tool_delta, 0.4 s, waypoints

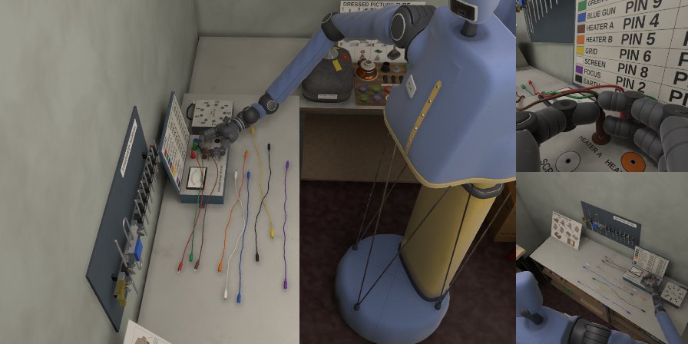R -252 1604 1434, -73 7 -68, -68 7 73, 0, tips 0 -14 159, 15 5 160, -15 12 161. Base. Camera 2503, -1 77 64, 100 2 0

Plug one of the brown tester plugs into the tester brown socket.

R494501501500500500499t500506497i500496498m500494497 B500500500
